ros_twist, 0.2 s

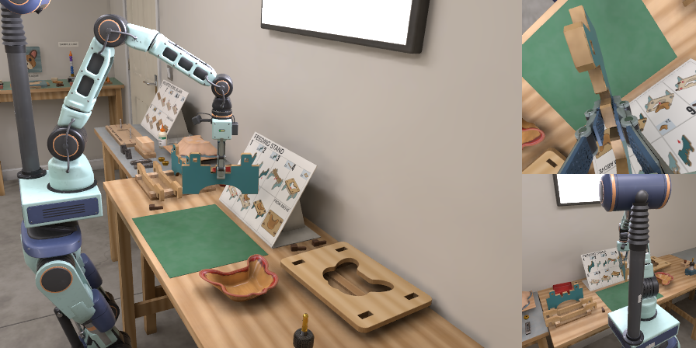R 470 -163 218, 0 1 -100, 37 93 1, 15. Base. Camera -100 -1533 768, 43 83 -35, 89 -45 4

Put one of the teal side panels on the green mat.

twist: {linear: {x: -0.098, y: -0.203, z: -0.075}, angular: {x: -0.02, y: 0.00, z: 0.56}}
gripper: {position: 0.002}
cmd_vel: {linear: {x: 0.000, y: 0.000}, angular: {z: 0.00}}
